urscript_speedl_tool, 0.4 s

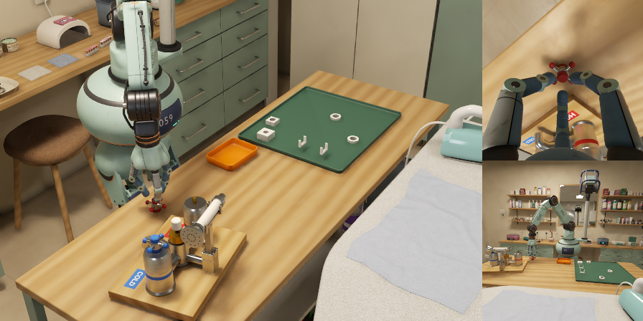R -242 937 1322, 0 100 0, 99 0 -16, 27, tips 0 -22 147, 19 11 147, -18 10 146. Base. Camera 996, -1 54 84, 100 2 0

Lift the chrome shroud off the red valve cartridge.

speedl(in_tool([-0.033, 0.038, -0.169, 0.00, 0.01, 1.44]), a=5)
rq_move(134)
set_thumb([0.000, -0.037, 0.000])
set_index([0.034, 0.019, 0.000])
set_middle([-0.033, 0.019, 0.001])
set_base([0.000, 0.000, 0.000])
